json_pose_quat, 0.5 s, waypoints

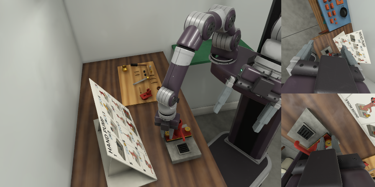R 501 -124 65, 0 0 -100, 54 -84 0, 24. L 518 142 402, 51 -5 -86, 42 -86 30, 94. Base. Camera 909 292 815, -43 -62 -66, -77 63 -8
{"right": {"position": [0.501, -0.124, 0.065], "rotation": [0.001, -0.960, -0.279, 0.001], "gripper": 0.024}, "left": {"position": [0.518, 0.142, 0.402], "rotation": [0.093, 0.932, 0.248, 0.246], "gripper": 0.094}, "base": [0.000, 0.000, 0.000]}

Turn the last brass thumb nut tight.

{"right": {"position": [0.502, -0.132, 0.065], "rotation": [0.001, -0.975, 0.222, 0.001], "gripper": 0.000}}
